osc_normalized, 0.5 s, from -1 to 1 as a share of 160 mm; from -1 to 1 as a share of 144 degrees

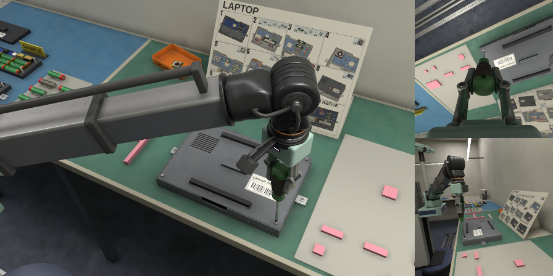R 387 -734 205, 0 0 -100, 36 93 0, 31. Base. Camera -59 -847 820, 58 35 -74, 46 -88 -6

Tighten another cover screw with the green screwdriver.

[0.010, -0.021, -0.004, 0.001, 0.000, 0.444, 0.55, 0.000, 0.000, 0.000]
